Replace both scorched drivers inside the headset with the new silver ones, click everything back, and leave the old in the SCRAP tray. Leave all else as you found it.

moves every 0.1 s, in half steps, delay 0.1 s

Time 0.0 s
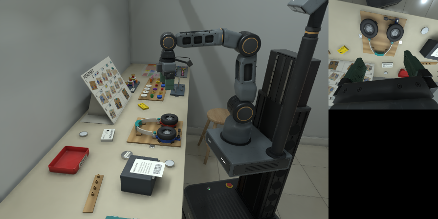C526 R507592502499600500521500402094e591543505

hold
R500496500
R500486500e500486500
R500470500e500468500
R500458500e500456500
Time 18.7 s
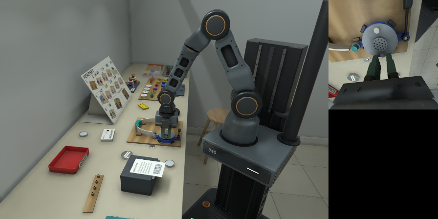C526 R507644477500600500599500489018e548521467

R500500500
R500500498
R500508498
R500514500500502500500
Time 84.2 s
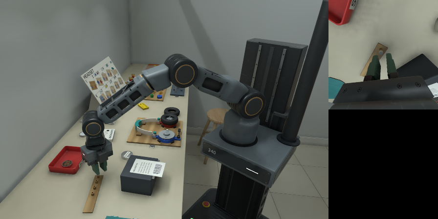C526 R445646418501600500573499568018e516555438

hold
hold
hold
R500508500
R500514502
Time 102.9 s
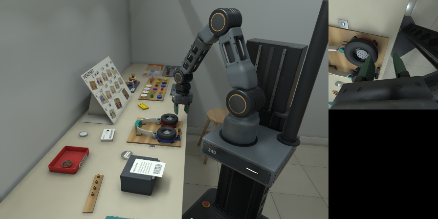C526 R528638525500600500596500527046e560520486

hold
R500500500500500500500
hold
R500502500
B501500499
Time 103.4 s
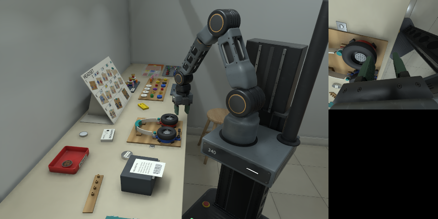C526 R529639526500600500596500529046e560521488

B507500491
B518500477
B531499458
R500500498 B543498443
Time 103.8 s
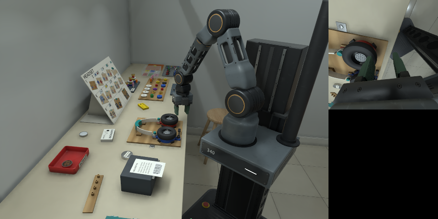C526 R528639526500600500596500526046e558521487

R500500500 B551497433
B555496430
B555496430
B551497435
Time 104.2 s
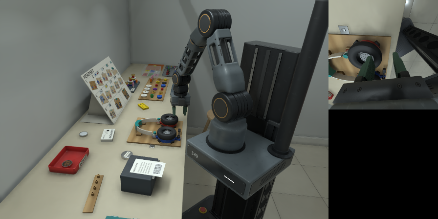C526 R525639523500600500600500508046e547521479

B545498445
B535498456
B523499471
B510499488
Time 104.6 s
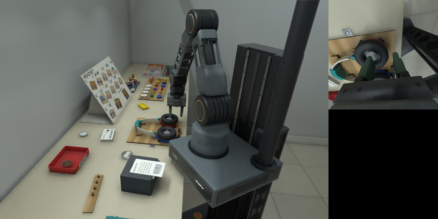C526 R521639521500600500600500491046e535521474

R500500500
R500500500
hold
hold
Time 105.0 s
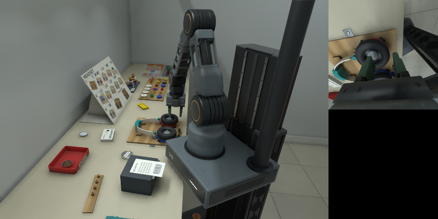C526 R520639521500600500599500489046e534521473

R498500500 B500500500
R496502499
hold
hold
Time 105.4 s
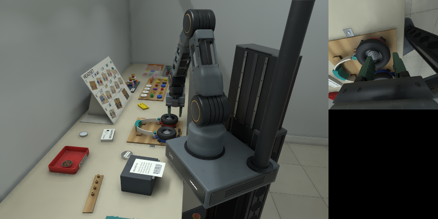C526 R519640521500600500599500489046e533521473

hold
R504510499
R508518499
R506520499
R502518500
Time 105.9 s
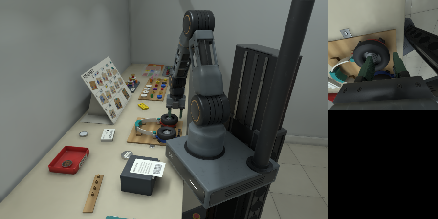C526 R521642520500600500599500489046e533522475

R500514500
R500512500
hold
hold
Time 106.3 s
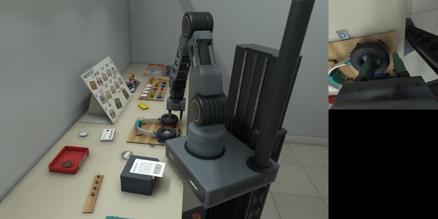C526 R521645520500600500599500489046e533523477

hold
R500500500500500500496
hold
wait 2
R500500500500500500496
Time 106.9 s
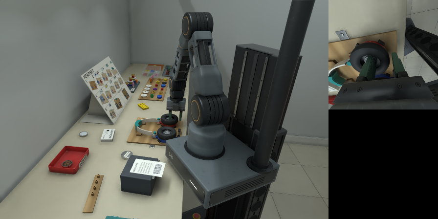C526 R521645520500600500599500489042e533524478

hold
R500500500500500500496
hold
R500500500500500500496
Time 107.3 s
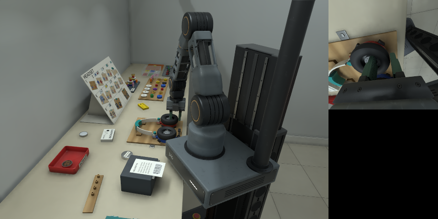C526 R521645521500600500599500489034e533524478

hold
hold
R502500500500500500496
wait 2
R500496500
R500492500
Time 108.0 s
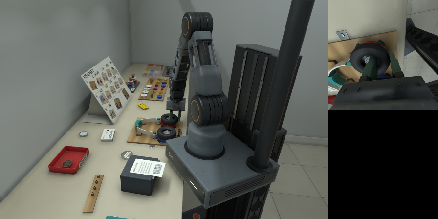C526 R520645521500600500599500489032e533524478

R500486500
R502488500
R500494500
hold
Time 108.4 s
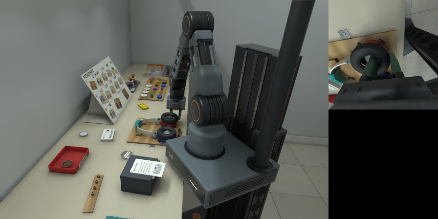C526 R521643521500600500599500489032e533523476

hold
hold
R500482500
R501466506
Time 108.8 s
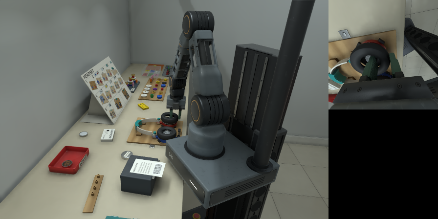C526 R521643521500600500599500489032e533522476

R505468534
R508480566
R509492590
R513500597
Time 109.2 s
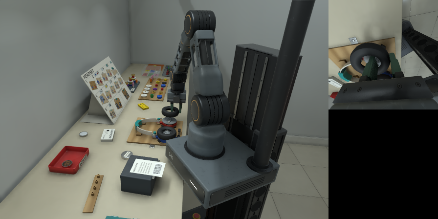C526 R522637530500600500599500489032e534522475

R512516595
R511532589
R508548566
R504556542
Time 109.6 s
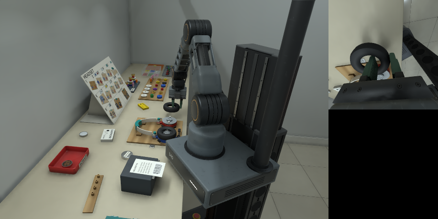C526 R524641549500600499599500489032e535531488

R501550520
R501536506
R500524500
R500516498
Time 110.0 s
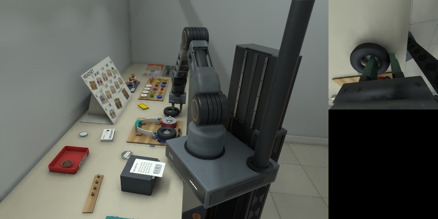C526 R525651553500600500599500489032e534539496

hold
R500502500
hold
hold
R500500500500500500514
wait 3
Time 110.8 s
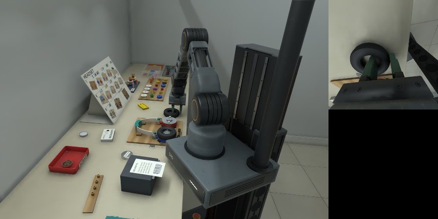C526 R525652553500600500599500489032e534540497

hold
hold
hold
hold
R500482498
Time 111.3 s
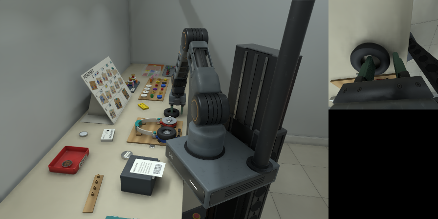C526 R525652553500600500599500489046e534540497

R497464494500500500472
R489452469
R481456440
R475468417
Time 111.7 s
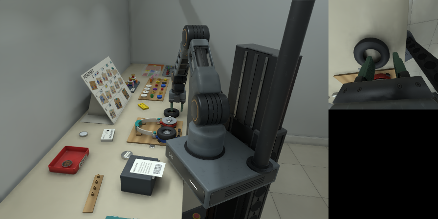C526 R524646550500600500599500489046e534535492

R471484403
R469496400
R468500398
R472502405
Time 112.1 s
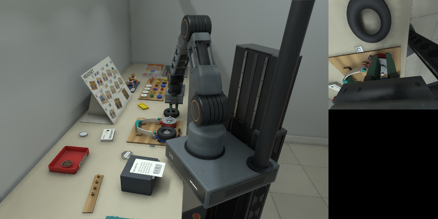C526 R517642528500600500599500489018e531524478

R476504419
R481510442
R489514465
R494510485
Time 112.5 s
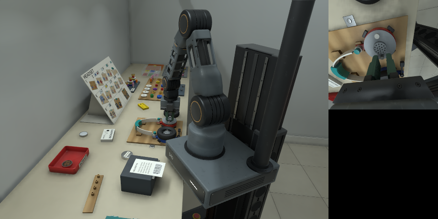C526 R513643514500600500599500489018e529521472

hold
R500500500
hold
hold
hold
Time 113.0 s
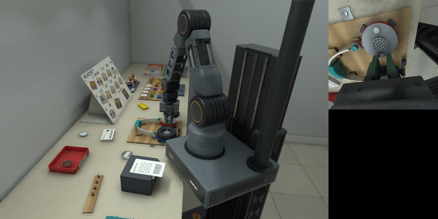C526 R512644512500600500599500489018e529521473

R500506500
R498514500500502500500
R498516500
R500514500
hold
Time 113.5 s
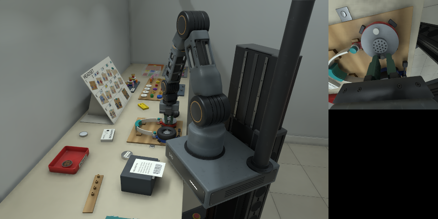C526 R512646512500600500599500488018e528523474

R500502500
hold
R500500500500500500482
hold
hold
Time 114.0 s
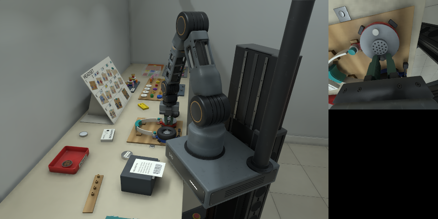C526 R512647512500600500599500488018e528523475

hold
hold
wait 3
R500496500
R500492500
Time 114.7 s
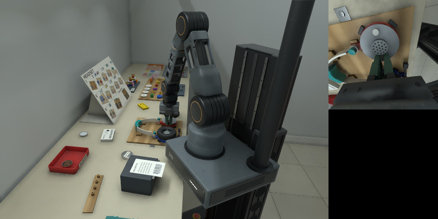C526 R512647512500600500599500488009e528523475

R500486500
R500488498
R500494500
hold
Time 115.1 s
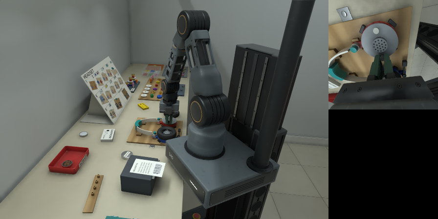C526 R512645512500600500599500488009e528522473

hold
R498480500
R495460493500498500500
R477454465500490500500
R456464438500482500500
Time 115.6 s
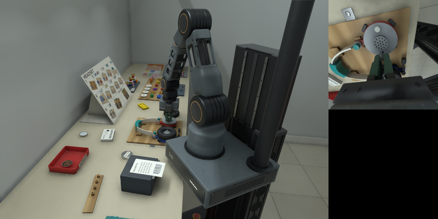C526 R511641512500600500599500489009e530520470

R441480418500478500500
R436492409498476500500
R433498405498476500500
R433500405498476502500
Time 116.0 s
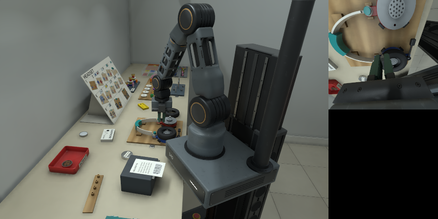C526 R500636496500600500600500504009e528516458

R433500405498476502500
R433500405498476500500
R433500405500476500500
R433502405500476502500
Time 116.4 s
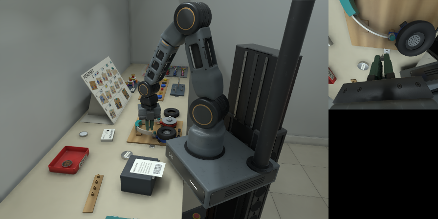C526 R486636476500600500598500521009e524515450

R431502405498476502500
R431500405498476500500
R431500405498476500500
R433502403498476500500
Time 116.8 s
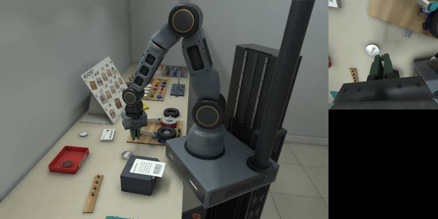C526 R472636457500600501593500537009e518516444

R431502405498476500500
R431502405498476500500
R431504405498476500500
R433512407500476500500
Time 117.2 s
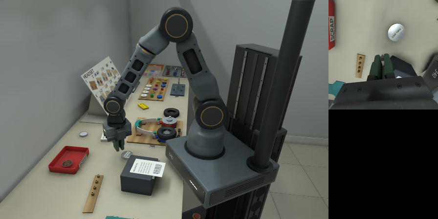C526 R458636437500600500585500553009e510519437

R441530420500478500500
R452546434498480500500
R472548460498486502500
R487542482498490502500
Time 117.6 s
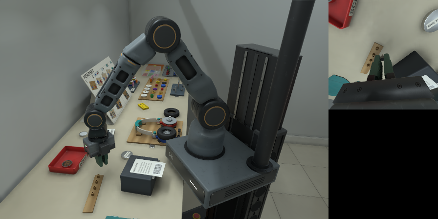C526 R445642419500600500574500567009e497528428

R495524495
R498510500500498500500
hold
hold
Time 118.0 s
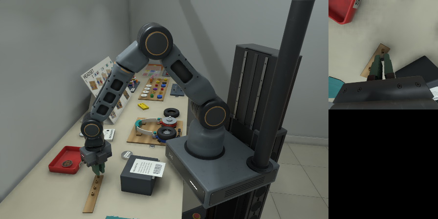C526 R444646417500600500572500569009e495530427

hold
R500504500
R500510500
R500512500
R500510500
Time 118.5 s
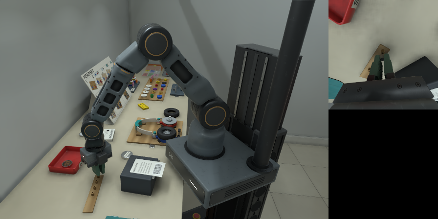C526 R444648417500600500572500569009e494530427

R500510500
R500510500
R500510500
R500510500
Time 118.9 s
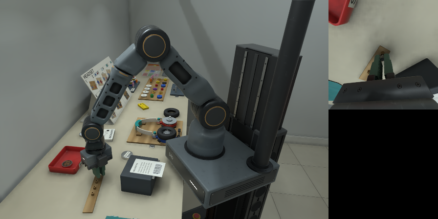C526 R444650417500600500572500569009e492532427

R500510500
hold
hold
R500502500500500500510
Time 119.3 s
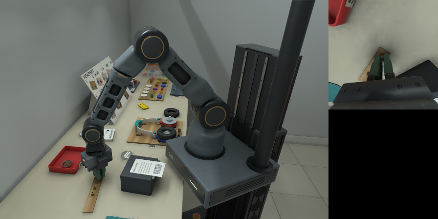C526 R444651417500600500572500569009e492532426

R500502500500500500509
hold
hold
hold
hold
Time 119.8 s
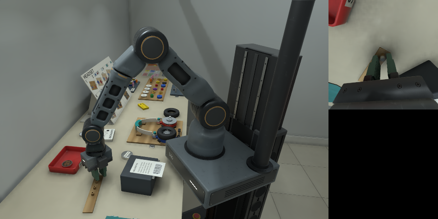C526 R444652417500600500572500569018e492532426

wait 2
R500480502500502500500
R503460508500506500500
R516446526500510500500
R531444548500514498500
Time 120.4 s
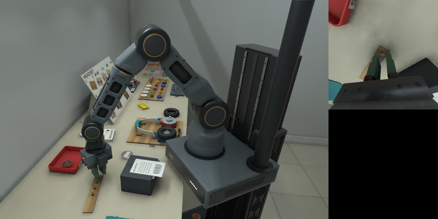C526 R444648418499600500573500568018e494530427

R543460570500518500500
R554478587500520500500
R556492591500520500500
R556498593500520500500
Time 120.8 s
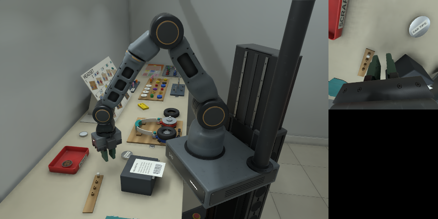C526 R453639432499600500581501559018e504522434

R559500594502520498500
R557500595502520498500
R556500593502520500500
R559500594500520500500
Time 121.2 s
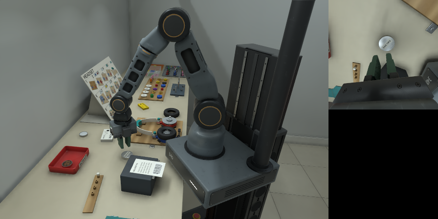C526 R465639451500600500589500546018e511519443

R559500594500518500500
R557500595502518500500
R557502595502520500500
R555500595502520500500
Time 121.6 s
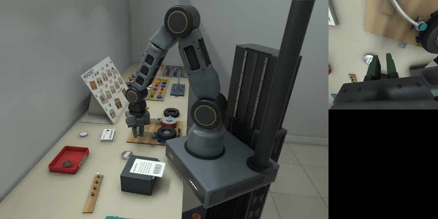C526 R477639471500600499594501533018e517517451

R557500595502520498500
R557500595502520498500
R557502595502520500500
R557502597500520500500
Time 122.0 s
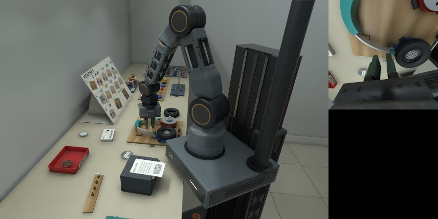C526 R491639493500600500599500517018e523518461

R557500595500520500500
R557500597502520498500
R557502595502520498500
R555506595502518500500
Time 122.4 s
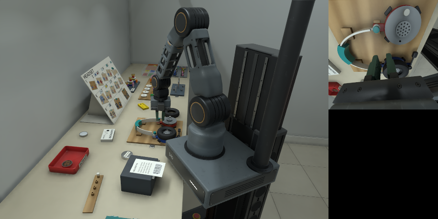C526 R502639510500600499600500504018e526520468

R550514588502518500500
R544524574502516500500
R527530546500510498500
R511532521500506498500
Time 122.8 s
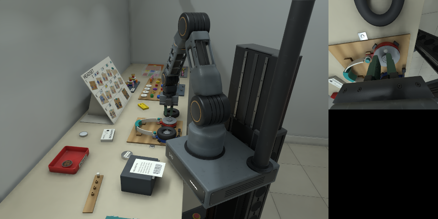C526 R512641527499600500600501491018e530525479

R501528506
R500520502
hold
R500502500
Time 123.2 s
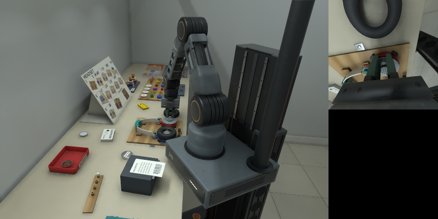C526 R514647530500600499599500488018e529528484

hold
R500500500500500500482
hold
hold
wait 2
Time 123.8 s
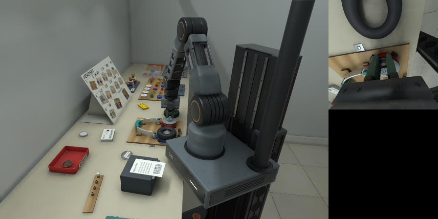C526 R514647530500600500599500488018e529529484

hold
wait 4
R500496500
R500492500
R500486500
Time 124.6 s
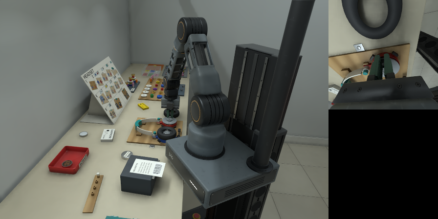C526 R514647530500600500599500488009e529528483

R500488500
R500494500
hold
hold
